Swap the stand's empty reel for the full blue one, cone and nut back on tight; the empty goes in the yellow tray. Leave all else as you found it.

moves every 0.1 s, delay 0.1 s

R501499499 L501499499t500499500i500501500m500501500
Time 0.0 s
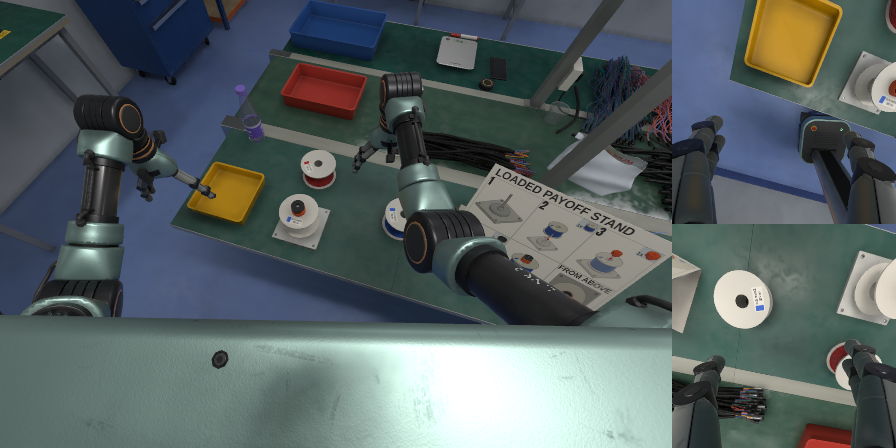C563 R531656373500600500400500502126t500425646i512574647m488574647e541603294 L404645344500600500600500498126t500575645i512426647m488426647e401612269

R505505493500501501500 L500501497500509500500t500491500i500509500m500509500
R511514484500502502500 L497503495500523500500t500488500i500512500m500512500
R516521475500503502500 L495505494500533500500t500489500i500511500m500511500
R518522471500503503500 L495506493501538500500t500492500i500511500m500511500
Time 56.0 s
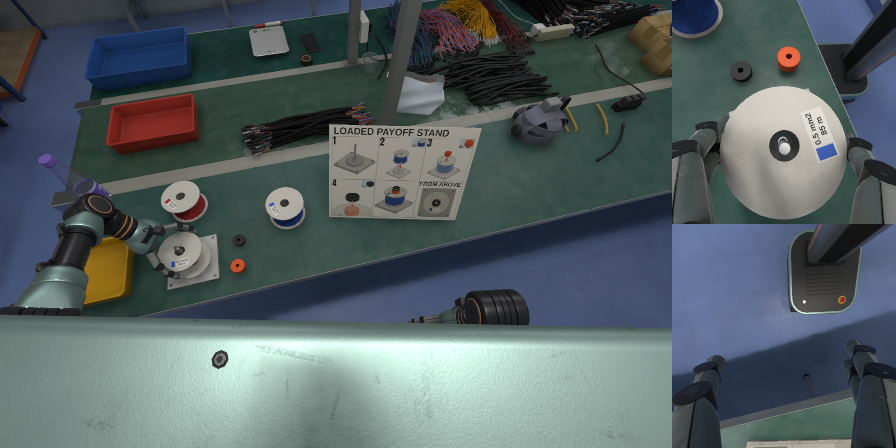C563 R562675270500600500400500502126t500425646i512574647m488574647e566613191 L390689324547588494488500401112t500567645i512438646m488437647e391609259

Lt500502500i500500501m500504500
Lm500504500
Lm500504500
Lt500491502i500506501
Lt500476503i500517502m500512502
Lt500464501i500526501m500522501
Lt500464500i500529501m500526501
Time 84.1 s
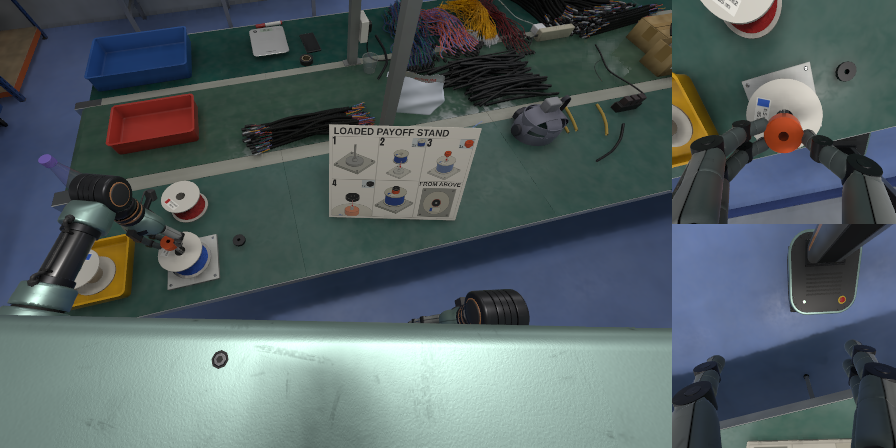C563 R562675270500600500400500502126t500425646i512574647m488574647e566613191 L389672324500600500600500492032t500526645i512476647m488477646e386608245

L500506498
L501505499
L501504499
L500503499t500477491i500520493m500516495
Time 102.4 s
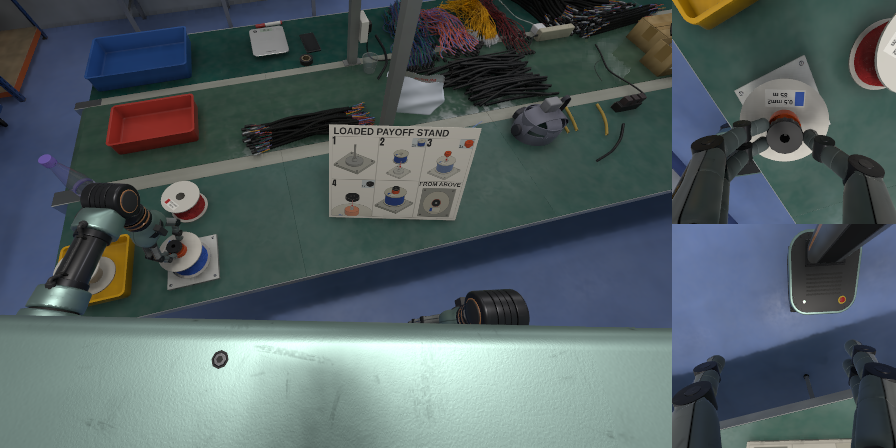C563 R562675270500600500400500502126t500425646i512574647m488574647e566613191 L389678324500600500525500597035t500529646i512476647m488477647e390611245

L500499500500511500500t500498500i500501500m500501500
L501499500500519500500t500487496i500509497m500508497
L501499500501534500500t500475491i500518493m500517493
L501499500501547500500t500469487i500524491m500523490
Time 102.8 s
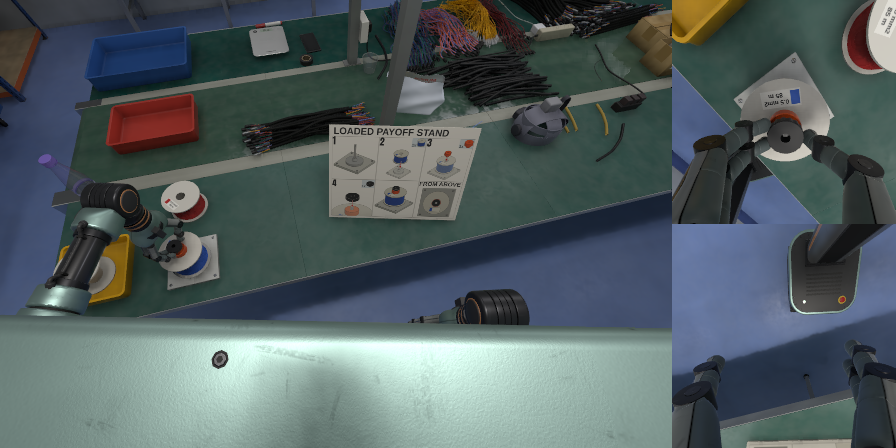C563 R562675270500600500400500502126t500425646i512574647m488574647e566613191 L389678324500600500547500588031t500527645i512478646m488479647e390611245

L501499500500553500500t500476491i500519493m500519493
L501499499500554500500t500480493i500516495m500516494
L501498499500554500500
L501498499500554500500
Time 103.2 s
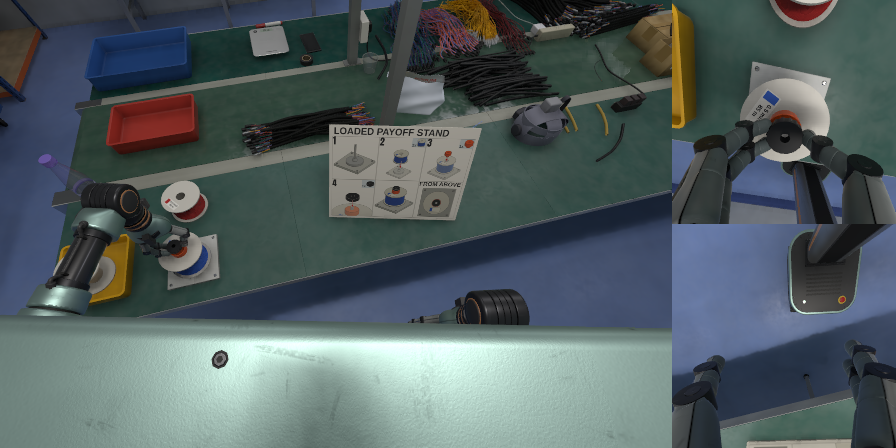C563 R562675270500600500400500502126t500425646i512574647m488574647e566613191 L389678324500600500596500529030t500526645i512479646m488480646e390611245

L501499499500554500500t500477491i500518493m500518493
L501498499500554500500t500480493i500516494m500516494
L501498499500554500500
L502499499500555500500t500479492i500517494m500517494
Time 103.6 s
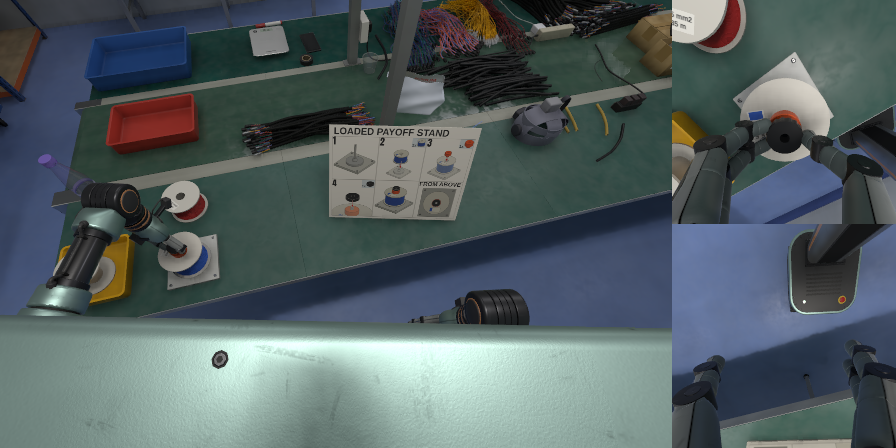C563 R562675270500600500400500502126t500425646i512574647m488574647e566613191 L389678324500600500587500450030t500526645i512479646m488480646e390611245

L502498498500554500500t500476491i500520493m500520493
L501498498500554500500t500479492i500517494m500518494
L501498498500554500500t500476491i500520493m500520492
L501498498499555500500t500473489i500522492m500522491
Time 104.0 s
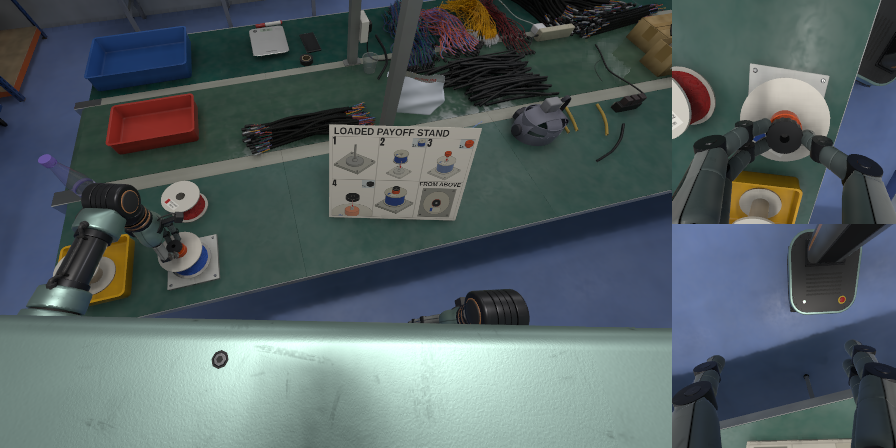C563 R562675270500600500400500502126t500425646i512574647m488574647e566613191 L389678324499600500524500403030t500526645i512479646m488479646e390611245

L501498498499555500500t500472488i500523491m500524490
L501498498500554500500
L501498498500555500500
L501498498499556500500
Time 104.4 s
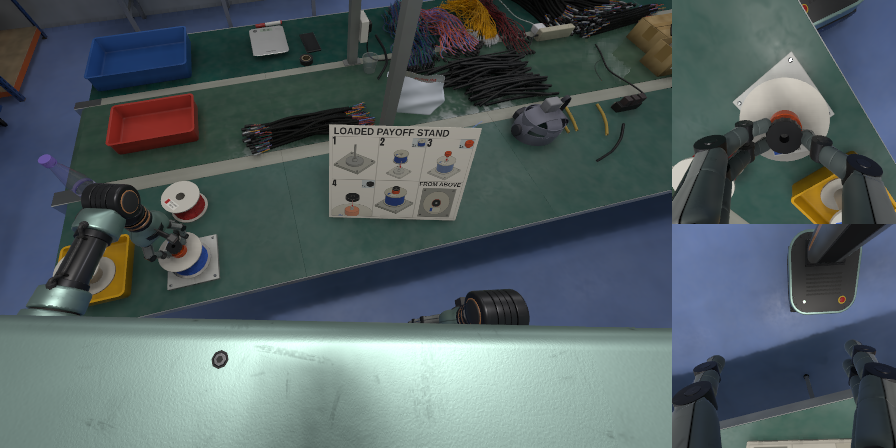C563 R562675270500600500400500502126t500425646i512574647m488574647e566613191 L389678324500600501446500416029t500525645i512479646m488479646e390611245

L501498498499556500500
L501498498500554500500
L500498498500555500500
L500498498500555501500
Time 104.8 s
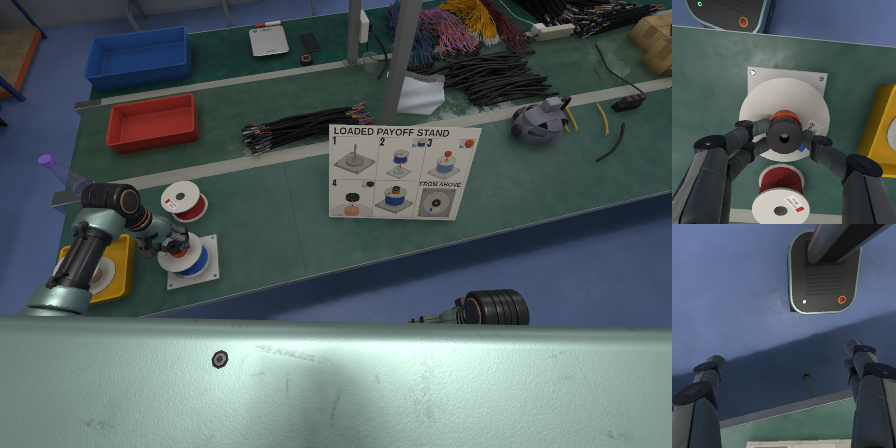C563 R562675270500600500400500502126t500425646i512574647m488574647e566613191 L389678324500600500401500483029t500526645i512479646m488479646e390611245

L500498498500555501500
L500498498500554501500
L500498498500554500500
L500498498500554500500
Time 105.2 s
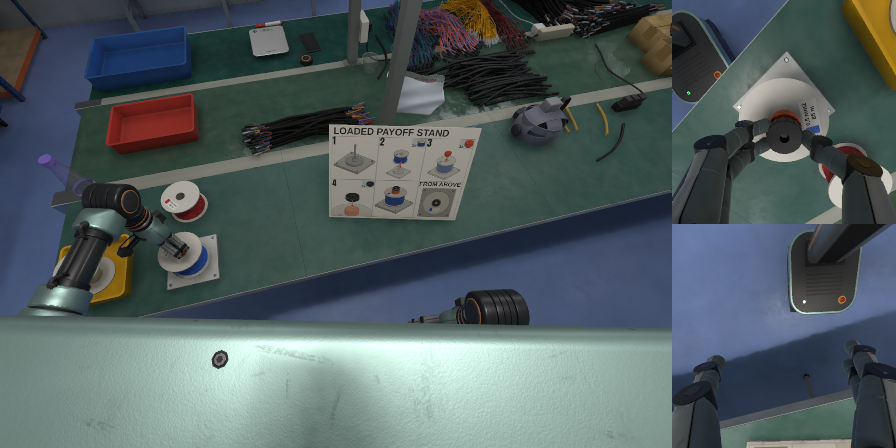C563 R562675270500600500400500502126t500425646i512574647m488574647e566613191 L389678324500600500420500560029t500526645i512479646m488480646e390611245

L500498498500555500500
L500498498500551501500
L500498499500531501500
L500497499501512500500
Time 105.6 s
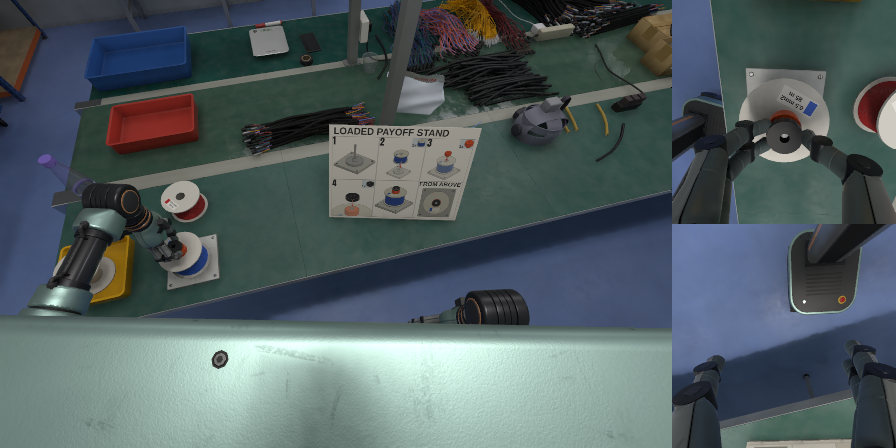C563 R562675270500600500400500502126t500425646i512574647m488574647e566613191 L389678324500600500484500599029t500526645i512479646m488480646e390611245

hold
Lt500475490i500521492m500521491
L500498499t500480493i500517494m500517494
L500498499500499501500t500493498i500506498m500506498
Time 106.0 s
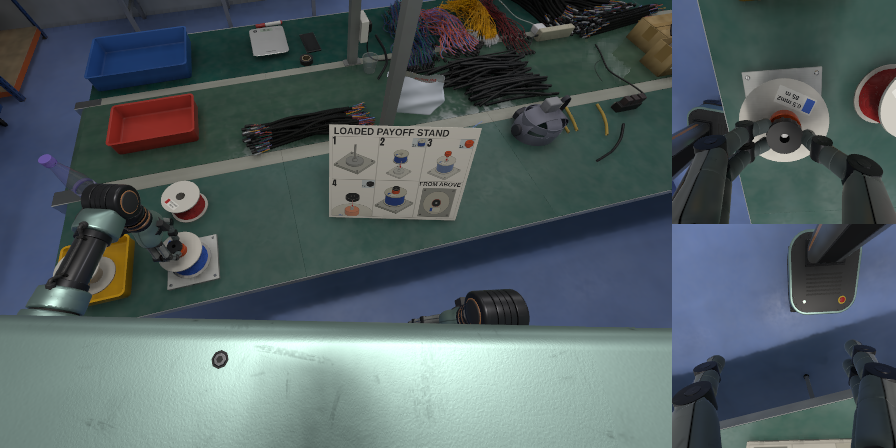C563 R562675270500600500400500502126t500425646i512574647m488574647e566613191 L389678324500600500488500599029t500526645i512479646m488480646e390611245

L500499499500498501500t500501500i500499500m500499500
L500499499500494500500t500502500i500498500m500498500
L500499499500487500500t500502500i500497500m500497500
L500499499500470500500t500503500i500496500m500496500
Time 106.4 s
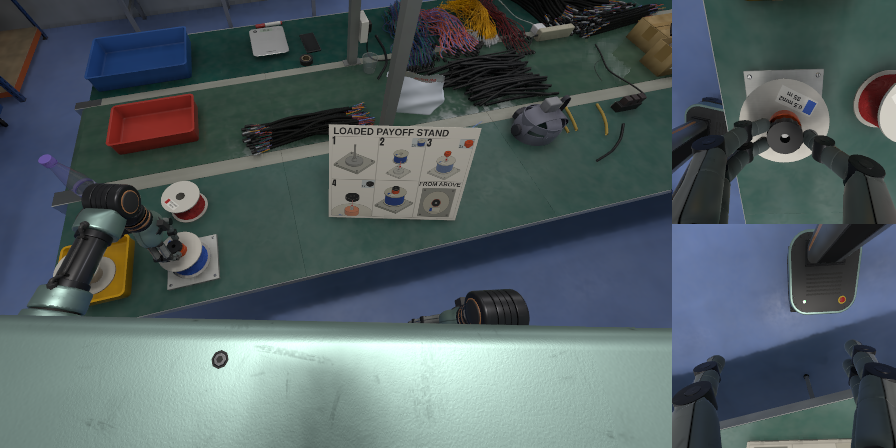C563 R562675270500600500400500502126t500425646i512574647m488574647e565613191 L389678324500600500481500598034t500529645i512477647m488477647e390611245

L501499499500453500500t500504500i500493500m500492500
L501499499500447500500t500504500i500495500m500494500
L501499500501444500500t500501500
L501499500501443500500t500499500m500499500
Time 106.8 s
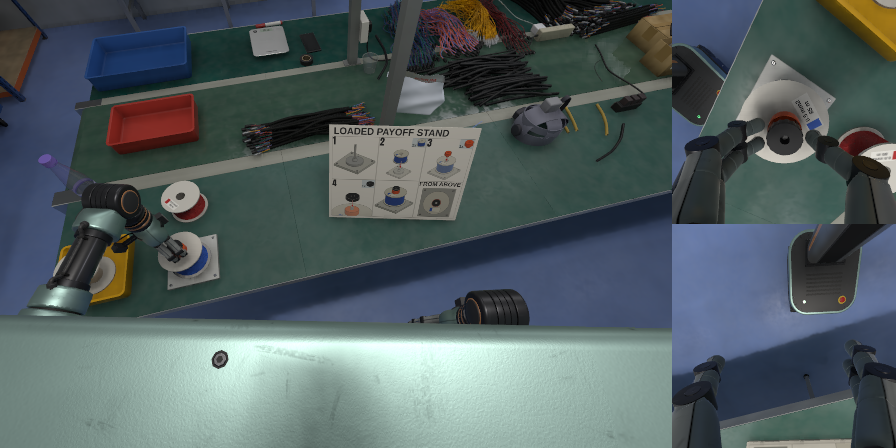C563 R562675270500600500400500502126t500425646i512574647m488574647e566613191 L389678324500600500424500565045t500533645i512471647m488470647e390611245

L501499499500443500500
L500499499500445500500
L500499499500445500500
L501499499500445500500
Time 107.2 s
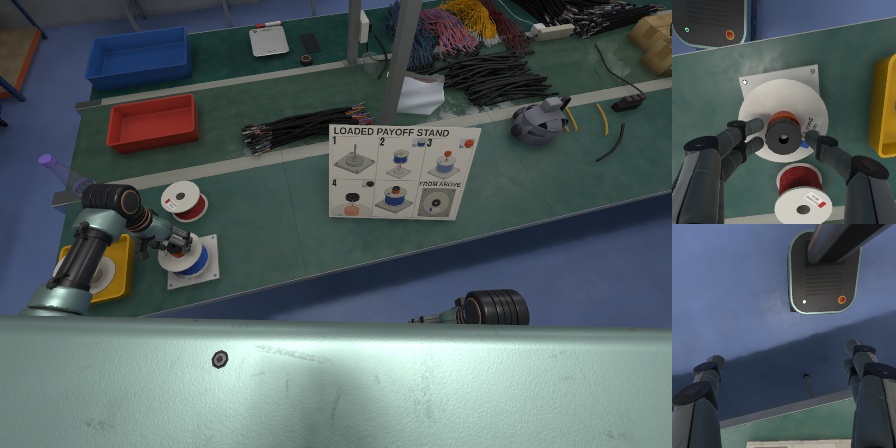C563 R562675270500600500400500502126t500425646i512574647m488574647e566613191 L389678324499600500401499486044t500532645i512470647m488470647e390611245

L501499500500445500500
L501499500500444500500
L501499499500444500500
L501499499500444500500
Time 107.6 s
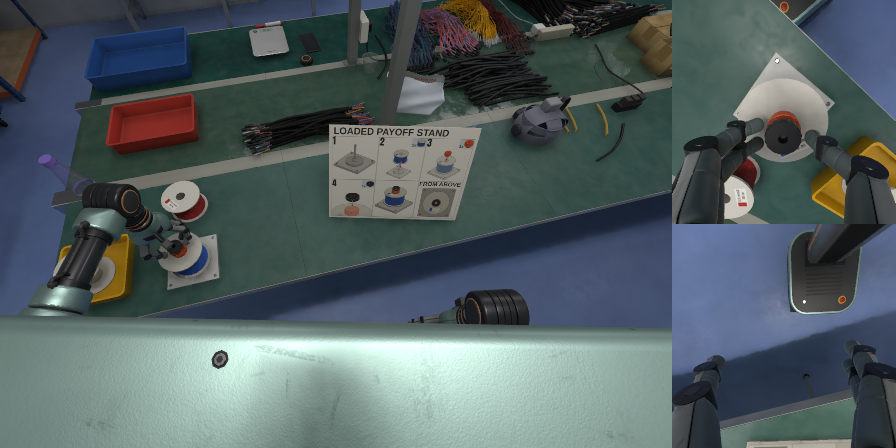C563 R562675270500600500400500502126t500425646i512574647m488574647e566613191 L389678324500600500443499418044t500531645i512470647m488470647e390611245

L500499499501444500500
L500499500501445500500
L501499499500444500500
L501499499500444500500
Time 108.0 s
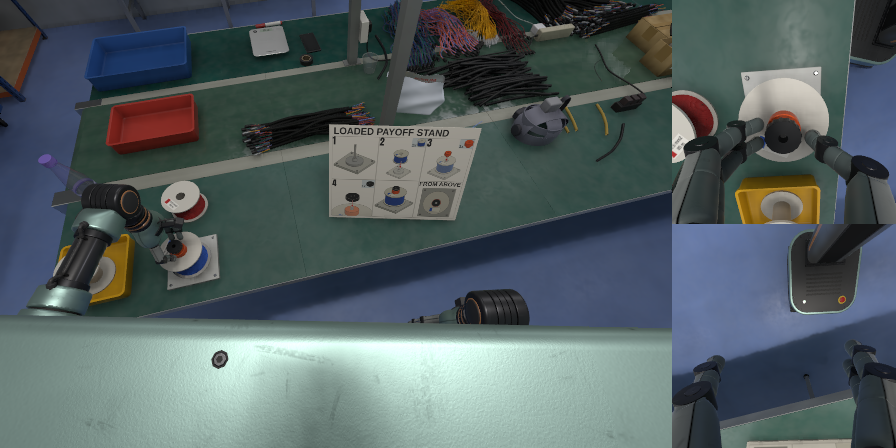C563 R562675270500600500400500502126t500425646i512574647m488574647e566613191 L389678324500600500522500402044t500531645i512470647m488470647e390611245

L501499500500444500500
L500499500500445500500
L500499499500445500500
L500499499500444500500
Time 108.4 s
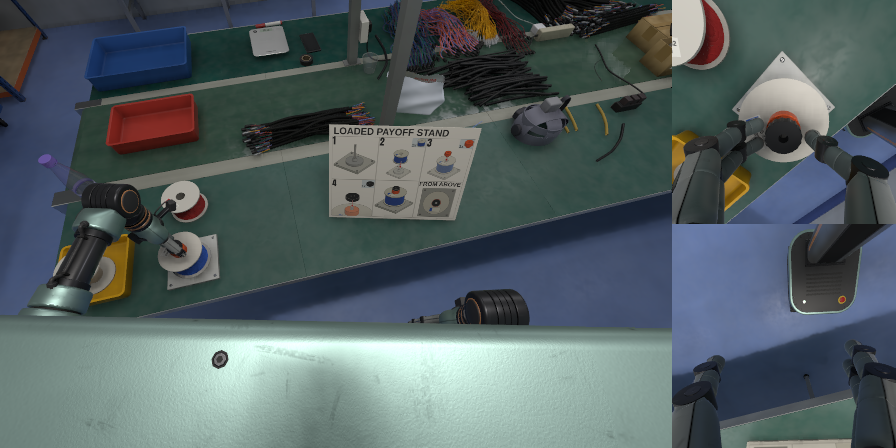C563 R562675270500600500400500502126t500425646i512574647m488574647e566613191 L389678324500600500588500452044t500531645i512470647m488470647e390611245

L501499499500446500500
L501499499500445501500
L501499499500445501500
L501499500500444500500
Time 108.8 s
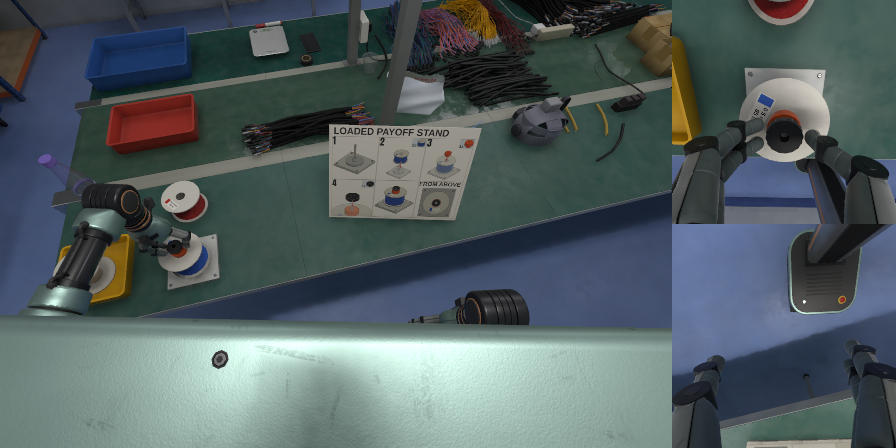C563 R562675270500600500400500502126t500425646i512574647m488574647e566613191 L389678324500600500595500532044t500531645i512470647m488470647e390611245

L500499500500445500500
L500499500500444500500
L501499499500448500500
L501498499500467500500
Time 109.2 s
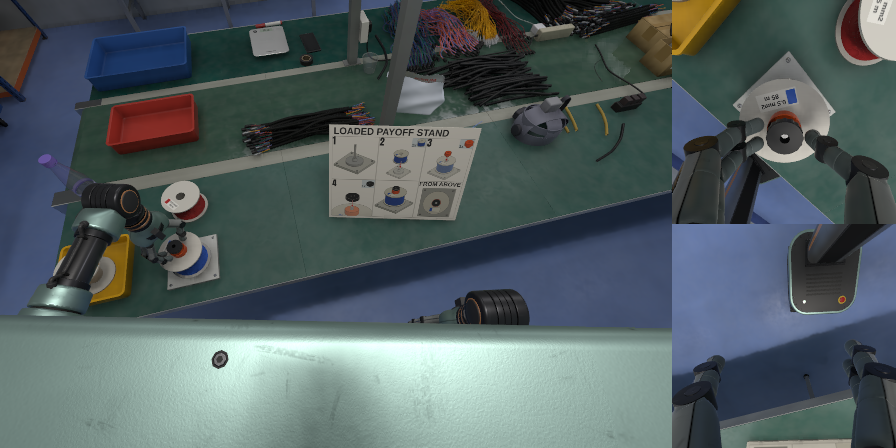C563 R562675270500600500400500502126t500425646i512574647m488574647e566613191 L389679324500600500541500591044t500531645i512470647m488470647e390611245

L500498499500488501500
hold
hold
Lt500497500i500504500m500504500
L502500499501501500500t500496500i500505500m500505500
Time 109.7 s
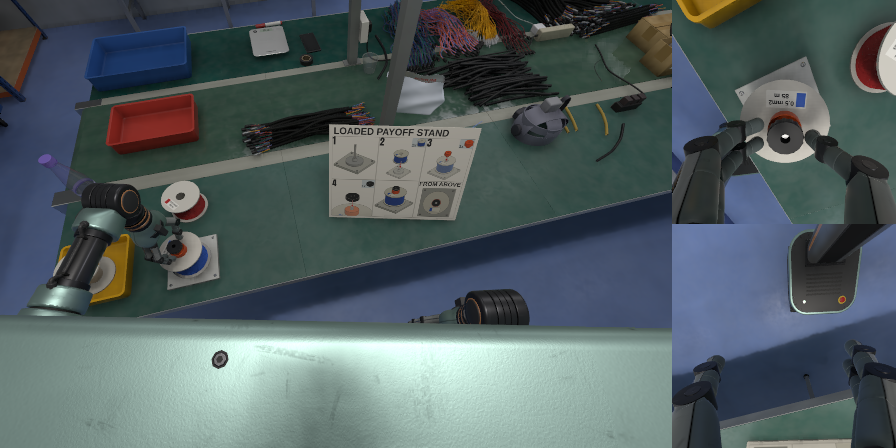C563 R562675270500600500400500502126t500425646i512574647m488574647e566613191 L389678324500600500523500597044t500531645i512470647m488470647e390611245

L502500499501502500500t500496500i500505500m500505500
L501499499500503500500t500496500i500505500m500505500
L500499499499503500500t500501500i500505500m500505500
L500499499500504500500i500505500m500505500
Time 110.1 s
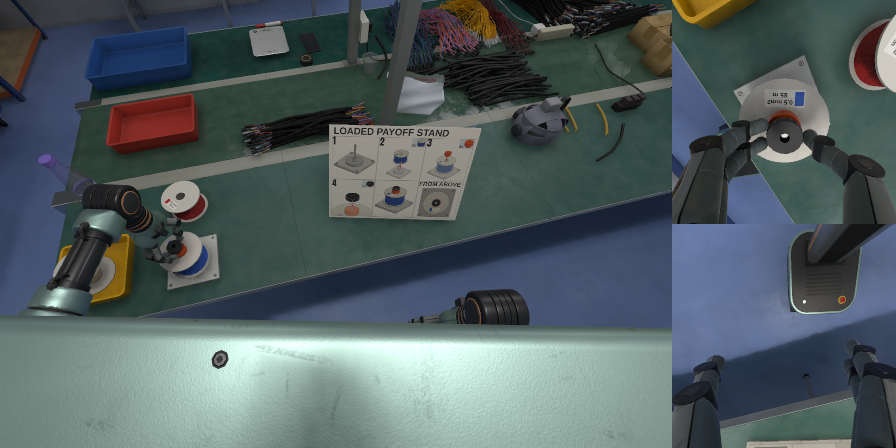C563 R562675270500600500400500502126t500425646i512574647m488574647e566613191 L389678324500600500525500597036t500528645i512476647m488475647e390611245

L501499499500510500500i500499500m500505500
L501499500500519500500t500494499i500504499m500504499
L501499500500534500500t500482495i500513496m500512496
L500499500500548500500t500477493i500518494m500516494
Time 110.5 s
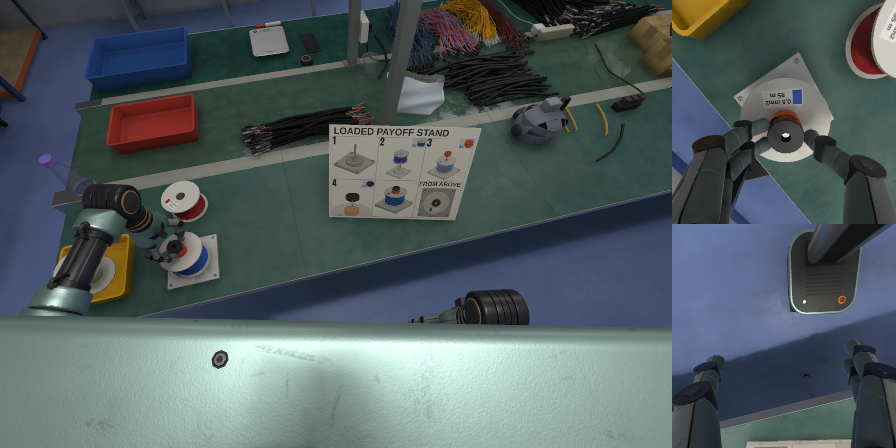C563 R562675270500600500400500502126t500425646i512574647m488574647e566613191 L389678324500600500540500592034t500529645i512477647m488479647e390611245

L500499500500553500500m500516494
L500498500500554500500t500479493i500518494m500517494
L501498500500554499500t500476491i500521493m500520493
L501499500500555499500t500479493i500519494m500517494
